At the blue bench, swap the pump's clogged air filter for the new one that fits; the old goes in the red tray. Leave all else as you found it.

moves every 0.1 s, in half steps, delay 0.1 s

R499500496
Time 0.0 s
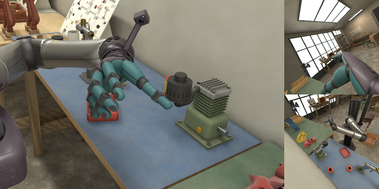C528 R504553345560519423433460437096t515488623i521606624m504606625r487607622l472604602e422581451

hold
Ri501500500r500489501l500498501
Ri502500500m501500500r500458494l502476507
Rm502500500r502436467l506446496
Rm502500500r503448447l507438468
Ri501500500r502475456l504461454
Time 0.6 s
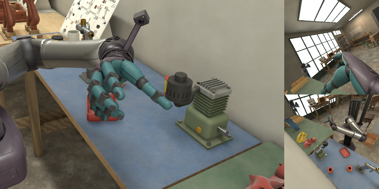C528 R504553345560519423433460438096t515488623i523605624m505606625r488564614l474578609e422581451

Rl502488462
hold
Rr500501495l501501494
R503500503503498503500l500500498
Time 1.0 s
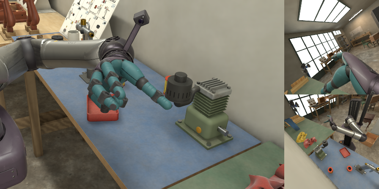C528 R504553345560519423433460438096t515488623i524605624m506606625r490539571l479539562e422581451

R505498513506494509500
R511498526513486517500
R516496539517480527500
R518496549521476534500
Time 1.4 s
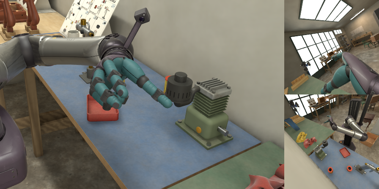C528 R505553347562524425436459435096t515488623i524605624m506606625r490540567l478539560e420578452

R522496554522472538500
R522496556524472539500
R524498556524472539500
R524496556524472537500
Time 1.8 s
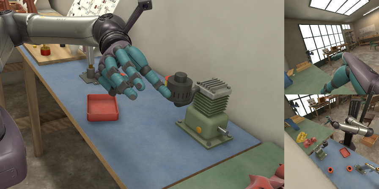C528 R508553356565544438454457422096t515488623i524605624m506606625r490540566l478539560e411561452

R526498555524472537500
R526496555524472537500
R526498553524472539500
R526498553524472539500
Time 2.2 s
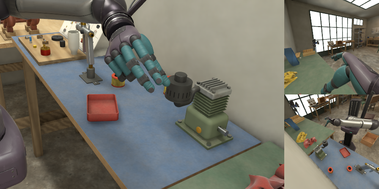C528 R512554366561564454475461411096t515488623i524605624m506606625r490540566l478539560e404542448

R526498555524470539500
R526498555526472537500
R526498555526472537500t500501500i500499500m500499500e508388434
R529500559524470537500t500511501i500492501m500489500
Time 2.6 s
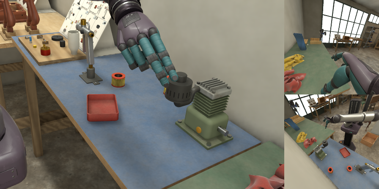C528 R516554376551581473497470405096t515488623i524605624m506606625r490540566l478539560e403523440

R530500565519468536500i500492501
R535500574513466536500t500507501i500493501m500495500
R538500585508462533500i500499500m501500500
R542502595503458530500t500505501i500496500m500497500r500500499l501500499
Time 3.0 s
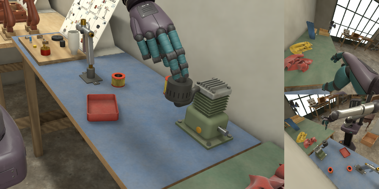C528 R520555387537592490518482403084t515498624i524597625m506597625r490540566l478539560e406509430

R543504599501456529500t500501500i500501500m500499500l501500500
R543504601499454529500t500506500i500498500m500497500l500500499
R541504601499454529500t500498500i500501500m500500499l500500501
R544502602499454529500t500498500i500499500m500499500
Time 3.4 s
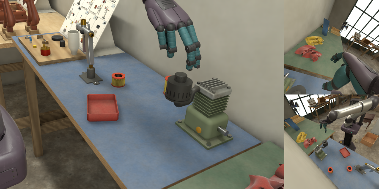C528 R526556403522598497542488410080t515501625i524596626m506596625r490540566l479539559e412502426

R542504603501454529500m500501500
R540502593500460525500
R533502576501466520500
R523502552501476514500
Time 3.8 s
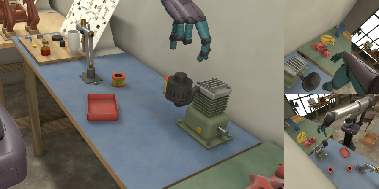C528 R532556419506600499564495423081t515499625i524595626m506595625r490540566l479539560e422500424

R514500530
R505500513501492504500
hold
hold
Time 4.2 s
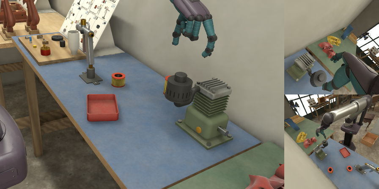C528 R535557427500600500572500431082t515499625i524595626m506596625r490540566l479539560e427500423

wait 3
R499498496
R499498494
R498498492
hold
hold
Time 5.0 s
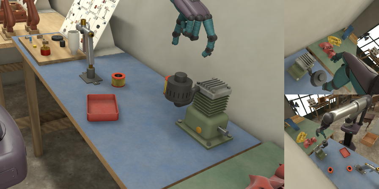C528 R535557427500600500573500431082t515499625i524595626m506596625r490540566l479539560e427500423

hold
R501500498
R497514497
R495534495
R488560493
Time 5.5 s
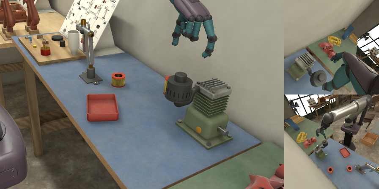C528 R535558426500600500573500431082t515499625i524595626m506596625r490540566l479539560e427500423

R485582491
R484592492
R486592493
R490580494
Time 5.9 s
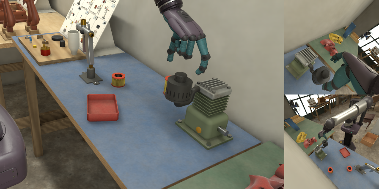C528 R533570426500600500573500431082t515499625i524595626m506596625r490540566l479539560e425502425

R495570495
R497554497
R499540496t500504500i500495500m500494500
R499524496500498500500t500510500i500489500m500488500
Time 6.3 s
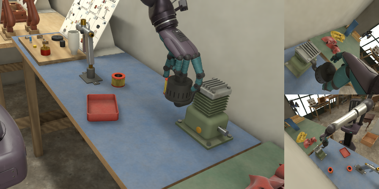C528 R532581425500600500573500431081t515499625i524595626m506596625r490540566l479539560e425505429

R499510496500494500500i500489500m500488500
Rt500509500i500489500m500489500
Rt500496500i500496500m500495500
Rt500503500i500498500m500498500l500500499
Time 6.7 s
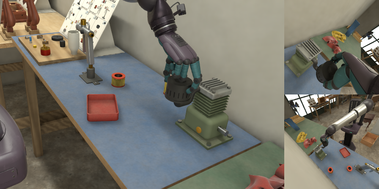C528 R532583425500600500574500433063t516506625i524584626m506583625r490540566l479539560e426505429

Rt500517499i499494499m500494498r500501498l500500498
R500500498t501530497i499489499m500490498r500500497l501500497
Rt501532495i499486498m500488497r500500497
R501498498500496500500t501532495i499484498m500485497r500500497l501501497
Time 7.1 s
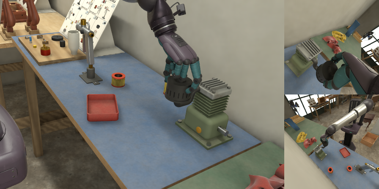C528 R532583425500600500574500433060t516507625i523583625m506582625r490540564l479539558e426505429

R501498498500482500500i499483498r500500497
R501498496500462500500l500500498
R501498498502426500500t500532495i499484498r500500497l500500498
R501500498502396500500
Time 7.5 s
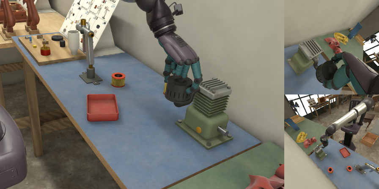C528 R532583425499600499581500442060t518507625i523583625m506580625r490540561l479540555e425504427

R500500498502384500500t497532495m500487497r500501497l500501498
R498500499502386500500
R498500499500396498500e560430349
R495500497500408498500m500486497r500501499l500501498e558452368
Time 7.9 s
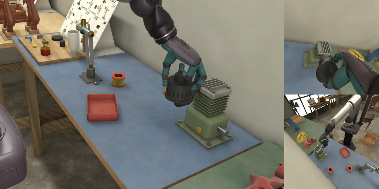C528 R532583425499600500600501497060t515507625i524583625m506581625r490541558l478541553e429489408

R495500495501418498500
R495500495502424500500e553480398
R494500493500426502500t501530495r500501499
R494500493500420502500
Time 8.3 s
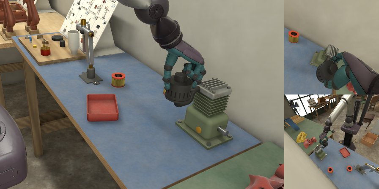C528 R532583426500600500591500542060t515509625i524584625m506582625r490542557l478541551e438483388

R495500495500412502500
R497500495502404501500t501527496r499501499
R497500495502390501500t501525497
R495500495503374503500t501524497
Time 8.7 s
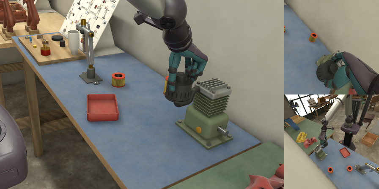C528 R532583426501600499562501578060t515510624i524585625m506584625r490543556l478541551e447483377

R495500495503362503500t501523497i499482499
R494500493503356503500m500484497
R496500491501354504500t502525497m500483497e614568505
R496500491501352504500t503526496i498482498
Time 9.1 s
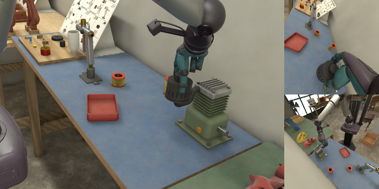C528 R532583426502600500493500600060t513509624i524585625m506584625r490543556l478542551e462488372

R496500491499352502500t505528496i498481498m500482496
R495500489499356502500
R497500488497380503500
R497500488497408503500t505523497i499485498m500485497
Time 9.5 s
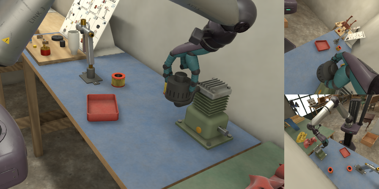C528 R532583427502600502424500565060t512509624i523585625m506584625r489543556l478542551e478500375

R499498488497440503500t502509500i500494500m500494499
R499498488497464503500t500499500i500501500m500501500
Rt501497500i500503500m500503500
R500500490t501495500i500505500m501504500
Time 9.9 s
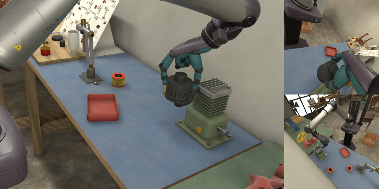C528 R532583426500600501407500536063t511508624i523586625m505586625r489543556l478542551e484506380

Rt503492500i500508500m501506500r500499502l500499501
Rt502495500i500506500m501506500r500498506l501498505
Ri501502500m501505500r500498505l501499504
Rt501500500m500501500r501498504l501499503
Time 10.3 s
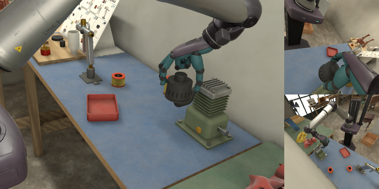C528 R532583425500600500406500535077t514501624i523594625m506593626r490541559l478540554e485507380

Rt501500500i500498500m500499500r500499505l501498503
Ri500499500m500498500
R496498501r500501503
Rr500500502l500500501
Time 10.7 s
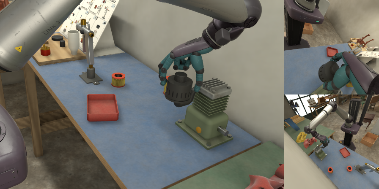C528 R532583425500600500406500535076t515502624i524592625m506593625r490540565l479538557e485507380

Rr500500501
Rl500501501
hold
Rl500501501
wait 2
R498498500500516500500
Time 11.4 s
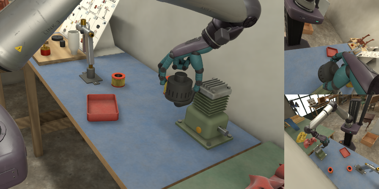C528 R532583425500600500406500535076t515502624i524592625m506592625r490540566l478539559e485507380

R499498502500536500500
R499498502500572498500
R496500501500604500500
R498498500500626500500e426428467
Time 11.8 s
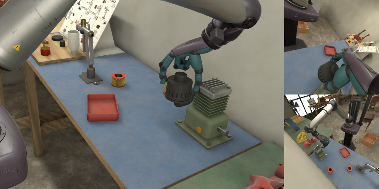C528 R532583426500600500413500549076t515502624i524592625m506592625r490540566l478539559e483505378

R498498499502638500500
R500498498502642500500
R499498496502642500500
R499498496500642500500
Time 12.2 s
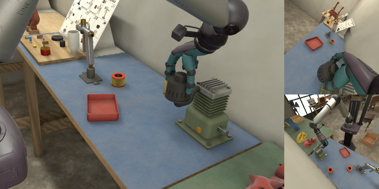C528 R532583426500600500465500594076t515502624i524592625m506592625r490540566l478539559e471494374

R499498496500640498500
R497498497500632498500
R497498497501622498500
R497498497501610498500
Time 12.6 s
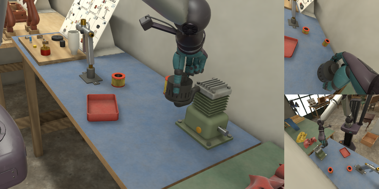C528 R532583426499600499539501592076t515502624i524592625m506592625r490540566l478539559e454485374

R498498499500596498500
R498496500500586498500
R499496502500580498500
R499496502500578498500e444508582
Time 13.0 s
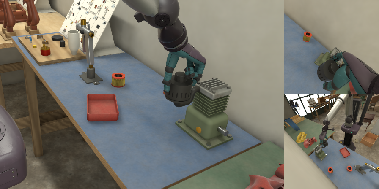C528 R532584426499600500582501557076t515502624i524592625m506592625r490540566l478539559e443482381

R500496502499580496500
R500496500499580496500
R500496500497588497500e442542622
R500494500498604499500
